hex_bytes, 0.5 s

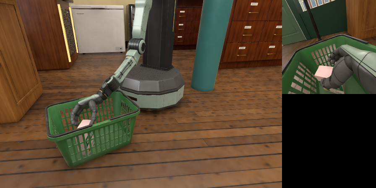R -299 485 661, -4 65 -76, -100 0 6, 72, tips 20 10 148, 27 101 150, 5 100 150, -16 101 146. Camera 656, 0 44 90, 100 0 0

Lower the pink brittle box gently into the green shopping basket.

B447E353F8008008000AC7FD7277FC8018D87FD7FF8EA8027FF8D5803
